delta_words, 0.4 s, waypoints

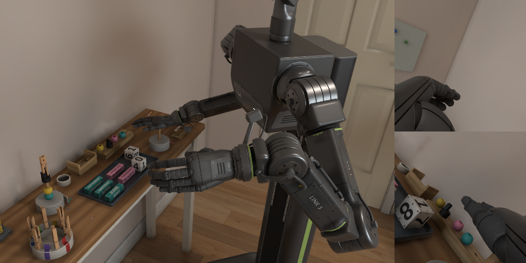R -143 801 1349, -46 89 -3, -89 -46 -6, 25, tips 47 87 62, 22 120 81, 3 129 86, -15 122 82, -34 103 72. L -26 402 593, -75 37 54, 63 17 76, 81, tips 13 10 103, 18 -89 104, 3 -89 105, -11 -90 102, -24 -88 86. Base. Camera 853, 2 49 87, 100 -5 0

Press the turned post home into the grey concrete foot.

R left 1 down 15 away 1 tipaway 0 close 1t500500500i500500500m500499501r500499501l500500500 L left 3 away 2 tipaway 0 B500500500
